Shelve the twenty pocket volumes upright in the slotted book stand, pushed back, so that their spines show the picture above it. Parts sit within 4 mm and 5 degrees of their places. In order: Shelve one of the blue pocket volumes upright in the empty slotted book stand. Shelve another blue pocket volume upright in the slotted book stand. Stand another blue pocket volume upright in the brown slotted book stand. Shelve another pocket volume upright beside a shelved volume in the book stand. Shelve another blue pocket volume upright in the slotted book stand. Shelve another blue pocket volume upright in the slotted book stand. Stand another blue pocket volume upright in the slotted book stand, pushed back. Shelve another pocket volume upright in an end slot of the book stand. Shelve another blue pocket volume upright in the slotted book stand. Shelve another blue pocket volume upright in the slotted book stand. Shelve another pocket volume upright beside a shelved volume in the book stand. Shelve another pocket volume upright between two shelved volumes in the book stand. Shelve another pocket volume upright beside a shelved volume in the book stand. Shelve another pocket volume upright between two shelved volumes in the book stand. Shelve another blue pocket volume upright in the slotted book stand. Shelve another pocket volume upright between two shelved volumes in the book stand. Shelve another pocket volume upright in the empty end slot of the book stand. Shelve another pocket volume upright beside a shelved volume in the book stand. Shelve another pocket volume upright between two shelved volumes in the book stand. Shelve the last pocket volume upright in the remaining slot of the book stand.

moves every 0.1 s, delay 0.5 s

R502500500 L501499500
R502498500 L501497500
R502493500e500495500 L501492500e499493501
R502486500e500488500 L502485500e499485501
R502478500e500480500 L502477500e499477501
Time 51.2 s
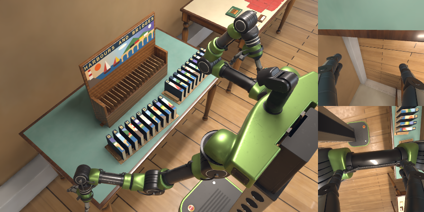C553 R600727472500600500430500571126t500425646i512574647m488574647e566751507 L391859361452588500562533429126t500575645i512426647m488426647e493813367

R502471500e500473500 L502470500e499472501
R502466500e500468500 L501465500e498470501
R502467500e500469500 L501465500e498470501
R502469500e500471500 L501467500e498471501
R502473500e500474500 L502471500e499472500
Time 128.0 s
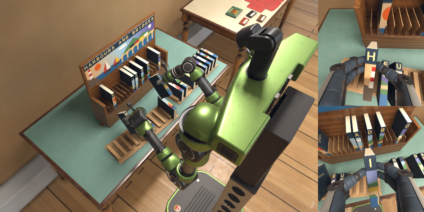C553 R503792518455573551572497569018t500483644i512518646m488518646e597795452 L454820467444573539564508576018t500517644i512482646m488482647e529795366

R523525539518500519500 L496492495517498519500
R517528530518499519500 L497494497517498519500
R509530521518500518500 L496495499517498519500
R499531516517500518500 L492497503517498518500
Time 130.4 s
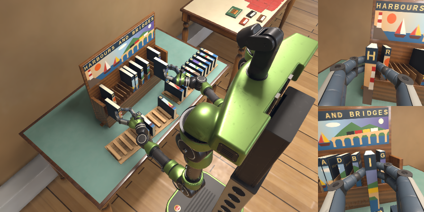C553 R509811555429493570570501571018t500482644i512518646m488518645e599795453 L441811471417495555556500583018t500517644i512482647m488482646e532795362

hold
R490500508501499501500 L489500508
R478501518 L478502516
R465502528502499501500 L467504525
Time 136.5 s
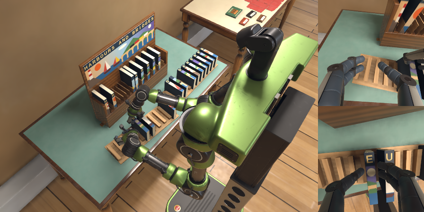C553 R463841476503600510572491569028t500477645i512522646m488523646e557784460 L445824439445571545563500578031t500525646i512477647m488477647e539795358

R503499500i500483494m500484494
R503482500501500502500
R503461500503500505500
R502440499507500509500
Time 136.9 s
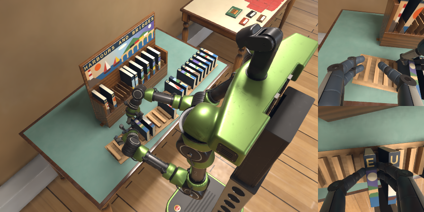C553 R462844476507600505572491569019t500482644i512518646m488518646e554782462 L445824439445570545563500578031t500525646i512477647m488477647e540795358

R503427498509499511500
R504422497511499512500
R504420499512499513500
R507422503512499513500
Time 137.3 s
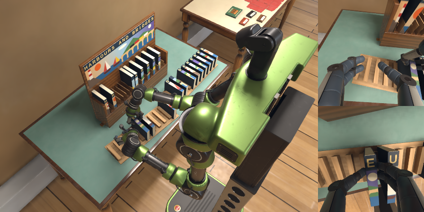C553 R462840477506600506572492569018t500483644i512518646m488518646e556783461 L445824439445571545563500578031t500525646i512477647m488477647e539795358

R512424510512499513500
R522432523512500513500
R532442535513500513500
R540454544513500513500
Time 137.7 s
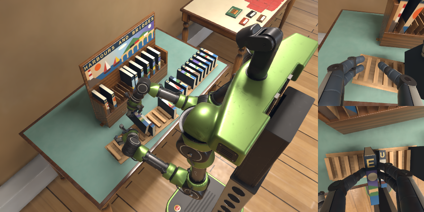C553 R463817476492598517572493569018t500483644i512518646m488518646e560786459 L445824439445570545563500578031t500525646i512477647m488477647e540795358

R544463550513499513500
R546472552513499513500
R546479554513499513500
R546486554513499514500
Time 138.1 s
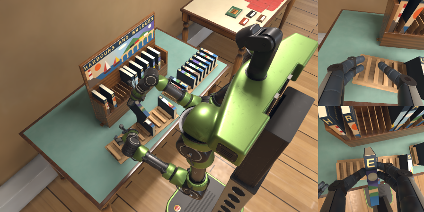C553 R467795482478593530572495569018t500483644i512518646m488518646e564787459 L445824439445571545563500578031t500525646i512477647m488477647e539795358

R546492554513499514500
R546498554513500514500
R545503554513500513500
R545508554513500513500
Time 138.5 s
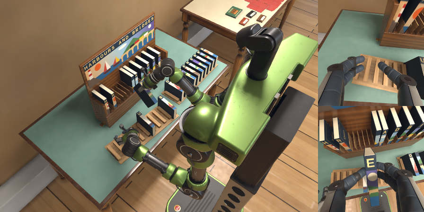C553 R481785499464583542572496569018t500483644i512518646m488518646e575791460 L445824439445571545563500578031t500525646i512477647m488477647e539795358

R544511554513500513500
R544515555513500514500
R544518555513500514500t500519492m500483494
R545521555513500514500
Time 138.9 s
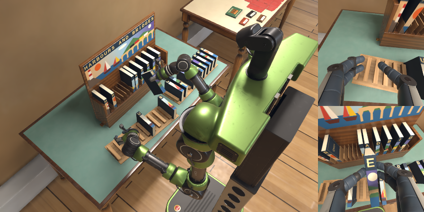C553 R495783516452571552572498569018t500483644i512518646m488518646e590794457 L445824439445571545563500578031t500525646i512477647m488477647e539795358

R545522555514500514500
R545524555514500514500
R544525554514500514500
R541526550513500513500
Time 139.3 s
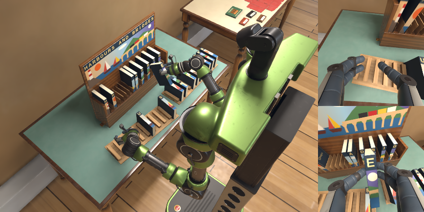C553 R508787534442555560571499570018t500483644i512518646m488518646e599795451 L445824439445571545563500578031t500525646i512477647m488477647e539795358

R536526545513500513500
R526526534513500514500
R516525523513500514500
R502525516513500514500
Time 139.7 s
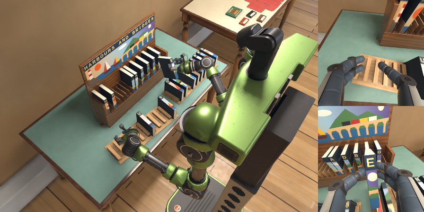C553 R521795552434537566571500571018t500483644i512518646m488518646e600795449 L445824439445571545563500578031t500525646i512477647m488477647e539795358

R493523514513500513500
R488521512511500511500
R489518509509500509500
R493511506506500506500
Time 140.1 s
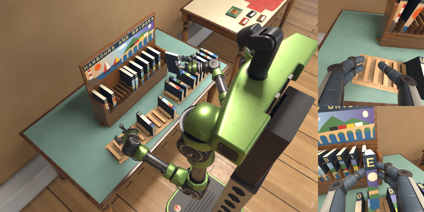C553 R530803564430518569570501571018t500483644i512518646m488518646e600795454 L445824439445571545563500578031t500525646i512477647m488477647e539795358

R497505502
hold
hold
hold
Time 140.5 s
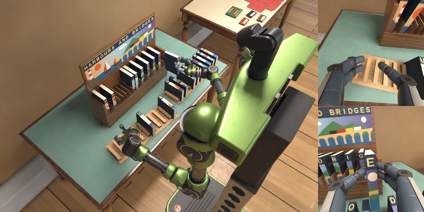C553 R528810569428500570570501572018t500483644i512518646m488518646e598795459 L445824439445571545563500578031t500525646i512477647m488477647e539795358

hold
hold
hold
R500499498
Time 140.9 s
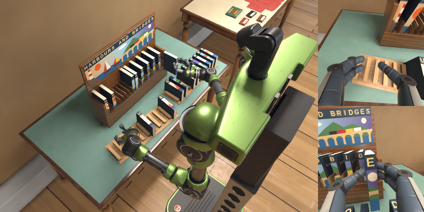C553 R527812569429496570570501572018t500483644i512518646m488518646e598794461 L445824439445571545563500578031t500525646i512477647m488477647e539795358

R500498498
hold
R500498498t500518492i500482492m500483493
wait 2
R500498498502501502500
R498498498504501503500
R492498503
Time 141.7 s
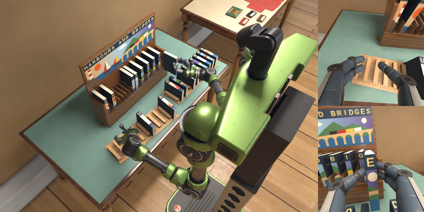C553 R527811569428496570570501572018t500483644i512518646m488518646e598794461 L445824439445571545563500578031t500525646i512477647m488477647e539795358

R486498508
R487498509
R492498506501500501500
hold
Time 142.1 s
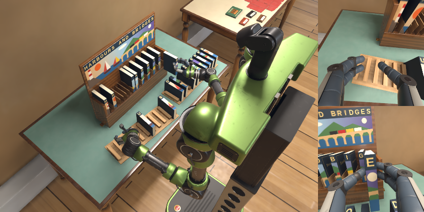C553 R527811569429495570570501571018t500482644i512518646m488517645e598795461 L445824439445571545563500578031t500525646i512477647m488477647e539795358

hold
hold
hold
R489499509
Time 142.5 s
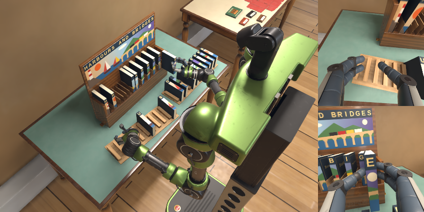C553 R523811571429492570570500571018t500482644i512518646m488517645e597794464 L445824439445571545563500578031t500525646i512477647m488477647e539795358

R476501519501499501500
R464503529
R460505532t500514495i500487495m500488496 L500500499
R466504527500499500500t500505499i500495499m500496499
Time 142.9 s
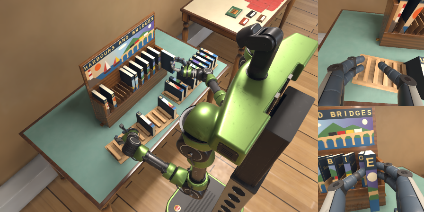C553 R522811572429492570570500571018t500482644i512518646m488517645e596794464 L445824439445571545563500578031t500525646i512477647m488477647e539795358

R476502518t500499500i500501500m500501500
R488500509t500498500i500502500m500502500
R496501501t500498500i500503500m500502500
R506505493499499499500
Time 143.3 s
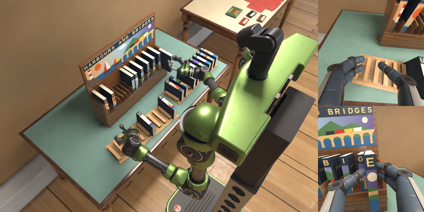C553 R515812578429491570570500572018t500482644i512518646m488517645e592791475 L445824439445571545563500578031t500525646i512477647m488477647e539795358

R513509486498497498500m500501500
R511515482496493495500
R504518481495490493500
R494517486495491494500
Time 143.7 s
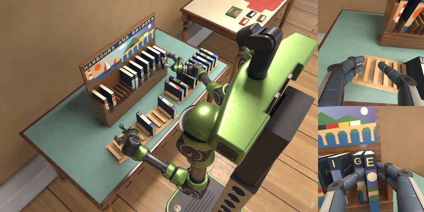C553 R508813584428491569569500572023t500480645i512520646m488519645e588788482 L445824439445571545563500578031t500525646i512477647m488477647e540795358

R487515493496493495500
R480511503m500497499
R476507509i500497499m500494499
R479504509i500495499m500492498 L500500501499500499500
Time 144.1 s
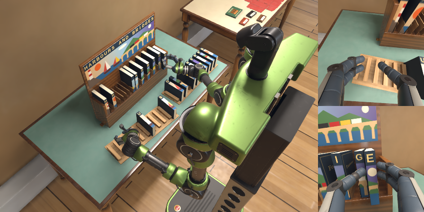C553 R510816580425495566566500575025t500479645i512521646m488521646e590789480 L445824439445571545563500578031t500525646i512477647m488477647e539795358

R486503504t500497501i500495499m500493499 L502500504498501497500
R497502495497499497500i500494499m500492499 L506500509496501496500
R506502487494499493500i500493499m500491499 L511500514494502495500
R514501479491499488500i500492499m500489498 L516500520493502495500
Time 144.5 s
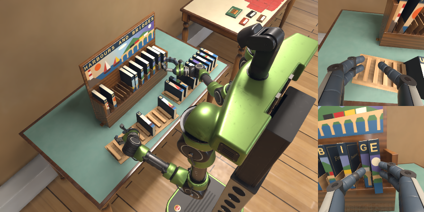C553 R508821579421500562562500579031t500479645i512526647m488527647e588787485 L446824439445570545563500578031t500525646i512477647m488477647e539795358

R519499472488500484500i500491498m500491498 L521499526493502494500
R522498469487501482500i500499500m500501500 L526499533493502494500
R521498466487502481500i500502501m500504501 L531499538493502494500
R517499466486502480500i500503501 L534500543493502494500
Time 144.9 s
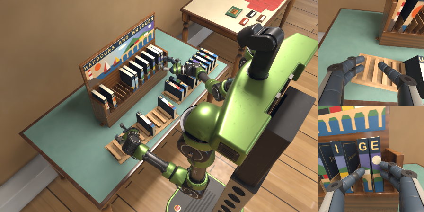C553 R504821581421503561561499579034t500477646i512528647m488529648e587787485 L447824441447573543564501577031t500525646i512477647m488477647e537795359

R513500466486502480500 L536500546493502493500
R510500468486502480500i500501500 L536500548493502493500
R508501468486502480500 L536500547493502493500
R506501470486502479500 L535500545493502494500
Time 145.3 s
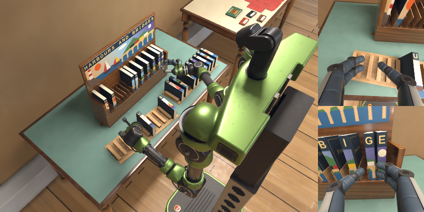C553 R509822573423524559561499579027t500476646i512520646m488520646e592792472 L453824450453580538565503576031t500525646i512477647m488477647e533795361

R503501471486502479500 L534500543493502494500
R501500474486502479500 L531499538493502494500
R499501475486502480500 L526499533493502494500
R498500479486502480500 L520499527493502493500
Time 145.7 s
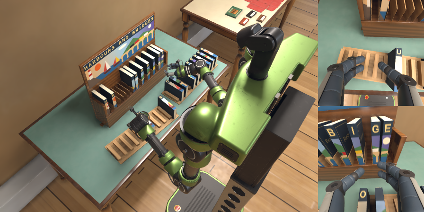C553 R514823562432548555562498578029t500476646i512523647m488522647e594794464 L464825464459586532567505574031t500525646i512477647m488477647e527795368

R497501481486502480500 L515500521493502493500
R497500486486502479500 L510500514493502493500
R499500490486502480500 L506500508493502494500
R500499494488501482500 L503499504494501495500
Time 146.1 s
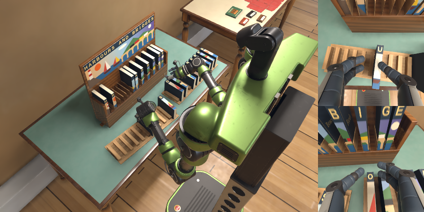C553 R515824554447570547563496577029t500476646i512523647m488522647e593794464 L475825478465590525569507572031t500525646i512477647m488477647e523794378

R500499496490501486500 L501499502495501496500
hold
hold
R501499499499500498500 L501499498
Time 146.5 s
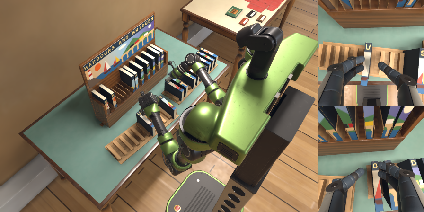C553 R514826548465586536564494577029t500476646i512523647m488522647e588792469 L480826484472594518571507570031t500525646i512477647m488477647e520791387

hold
R500499499
hold
hold
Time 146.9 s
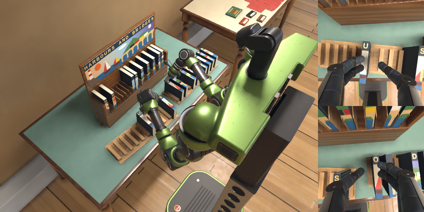C553 R514826547478594527563492577029t500476646i512523647m488522647e584790474 L480826485476596513572508569031t500525646i512477647m488477647e518790390

hold
L500500498
hold
hold
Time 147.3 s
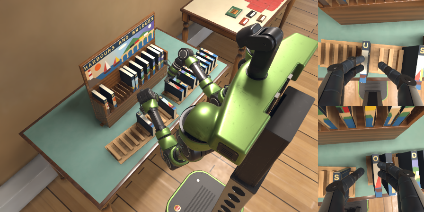C553 R515826547479594527563492577029t500476646i512523647m488522647e584790475 L480826485476596513572508569031t500525646i512477647m488477647e518790390

L499499498 B500497500
B500487500
B500473500
B500460499
B499451499
B499446499
L502499500500500500500 B499446499
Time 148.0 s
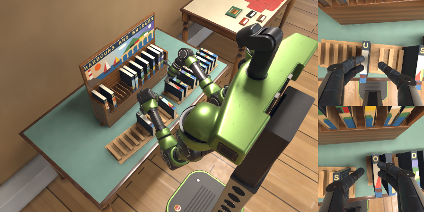C553 R515825548480594527563491577029t500476646i512523647m488522647e585790476 L481826486477596514572508569031t500525646i512477647m488477647e519790391

B499451499
R498498496500500500500 B500459500
B500470500
L498500497 B500484500
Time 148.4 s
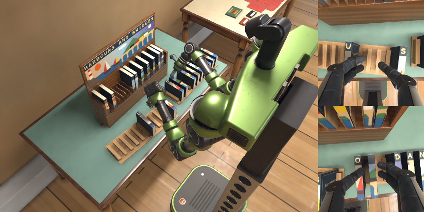C553 R529826564479594527563492577029t500476646i512523647m488522647e598790492 L494826502476596513572508569031t500525646i512477647m488477647e532790407

hold
hold
hold
hold
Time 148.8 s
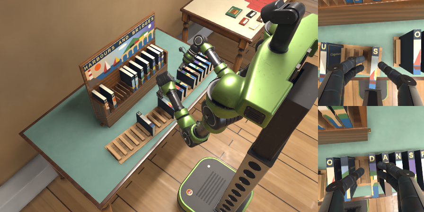C553 R541826578479594526564493577029t500476646i512523647m488522647e609790506 L506826516476596513572508569031t500525646i512477647m488477647e544791420

R503500502
hold
hold
hold
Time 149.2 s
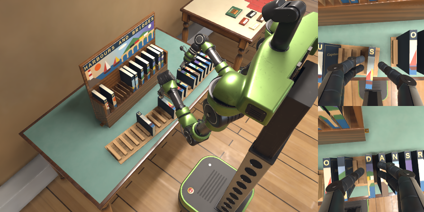C553 R541825578480594527563492577029t500476646i512523647m488522647e610790506 L506826516477596514572508569031t500525646i512477647m488477647e544790421

hold
R498507497498500497500 L498507496498500498500
R498515496496500495500 L498516496495499495500
R498522497494500493500 L498523497493499493500
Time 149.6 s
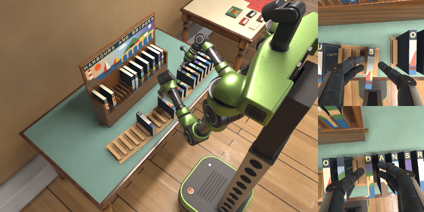C553 R542826579479594526564492577029t500476646i512523647m488522647e610790507 L507826517477596513572508569031t500525646i512477647m488477647e544790422

R498523498494501492500 L498524498493499493500
R499517499 L499517499495499495500
hold
R501503498499500498500
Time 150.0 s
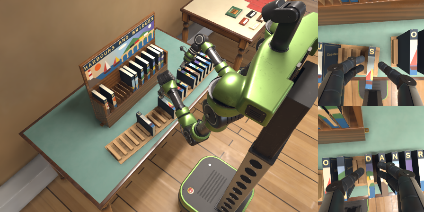C553 R541828578481595525563492577029t500476646i512523647m488522647e609790507 L506828516478597512572508569031t500525646i512477647m488477647e544790422

hold
hold
hold
R497510500496500495500 L498510502495500495500
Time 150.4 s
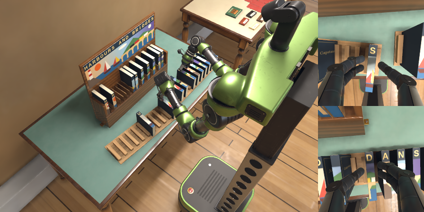C553 R541834578488597520564492577029t500476646i512523647m488522647e607788510 L506834516484599505572508569031t500525646i512477647m488477647e542789425

R495520501492501490500 L497519503491500490500
R495526501489501486500 L496525504488499487500
R496526501488502486500t500505500i500495500m500496500 L497525502487499487500t500495500i500505500m500504500
R498519500491501490500m500495500 L499519500490499491500t500494500i500506500m500510500
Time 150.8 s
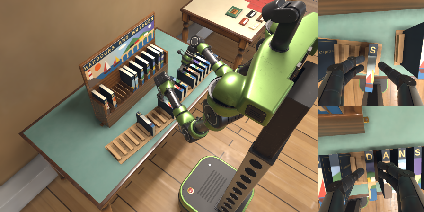C553 R541834578489598519563492577029t500476646i512523647m488522647e607788510 L506834516484599505572508569031t500525646i512477647m488477647e542789425

R500511499495501494500t500506500i500494500m500495500 L500512499t500494500i500506500m500505500
R502505498t500506500i500494500m500495500 Lt500494500i500506500m500505500
Rt500505498i500496499m500497499 L501502498500500499500t500494498i500504499m500504499
R502503498t500514494i500490496m500490496 Lt500486494i500510496m500511496
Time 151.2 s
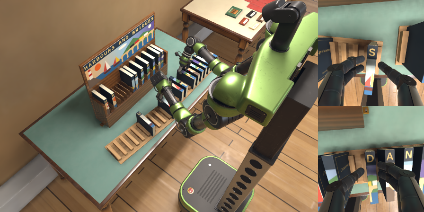C553 R540841579501600509563492577028t500477646i512522647m488522647e601784517 L505841517496600493572508569029t500524646i512478647m488478647e537785433

R502501498500500501500t500521490i500484493m500484493 L501499499t500479490i500516493m500516493
R502494498502500503500t500520491 L501493499503500503500t500482492i500515494m500515494
R502485498505500507500t500520490i500483493m500484493 L501487498506499506500t500482492m500515494
R503473497509500511500t500521490m500483493 L502479498510499511500t500481492i500516494m500516494
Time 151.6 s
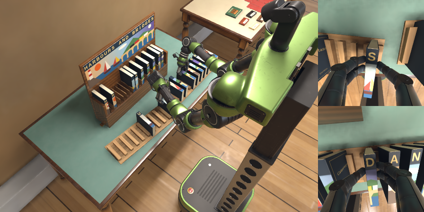C553 R539843579506600506563492577020t500481646i512518647m488519647e598782520 L505844517500599489572508569021t500519647i512482648m488482647e535783436

R503462497512500515500i500482493 L502473497513499514500
R503454496514500518500 L503468496515499517500
R502448496515500519500 L503465496516498518500
R500445494516500519500 L503465497516498518500
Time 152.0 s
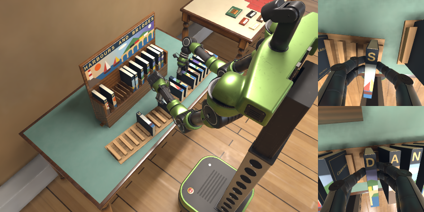C553 R540843579504600507563492577018t500483645i512518646m488518646e600783518 L505843517498600491572508569019t500518645i512483647m488483647e536784434

R498444491516500519500 L501465497517498518500
R494445486515500519500 L499467495517499518500
R490446481515500519500 L496469492517499518500
R487449475515500519500 L490472488517498518500
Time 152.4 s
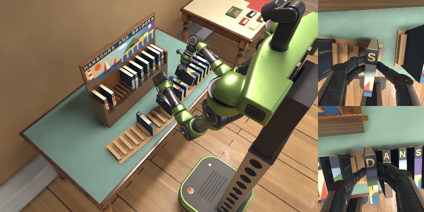C553 R540830579487597521565492576018t500483645i512518646m488518646e607789509 L506834517482598506570509571019t500518645i512483647m488483647e543789424

R485453473516500519500 L485476484517498518500
R484459471516500519500 L479479482517498519500
R484466471516500519500 L475482480516498519500
R484475471516500520500 L473485481516498519500
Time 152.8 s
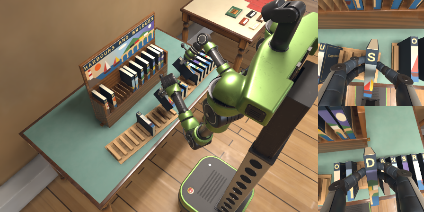C553 R538813576468587537567493574018t500483645i512518646m488518646e614792500 L505824516463590523567509574019t500518645i512483647m488483647e549793414

R484483472516500520500 L471487482517498519500
R484493472516500520500 L471490482517499519500
R485501472516500520500 L471492482517498519500
R486509473516500520500 L473494482517498519500
